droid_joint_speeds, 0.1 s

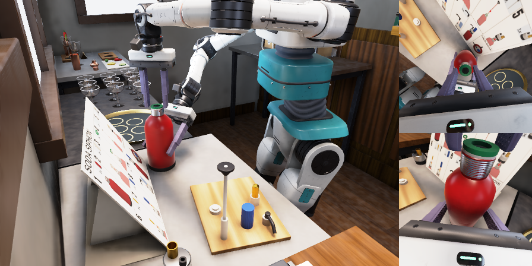R joints 57 20 -94 90 -161 30 -130, 526 106 815, 51 63 -59, 77 -63 0, 93. L joints 98 22 -99 81 98 -85 131, 518 95 971, 0 0 -100, 95 -30 0, 48. Torso joints 388. Base. Camera 487 972 1295, -11 -89 -45, -99 13 -2

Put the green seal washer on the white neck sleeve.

[0.00, 0.00, 0.00, 0.00, 0.00, 0.00, 0.00, 0.35, 0.00, 0.00, 0.00, 0.00, 0.00, 0.00, 0.00, 0.56, 0.000, 0.000, 0.000, 0.00]
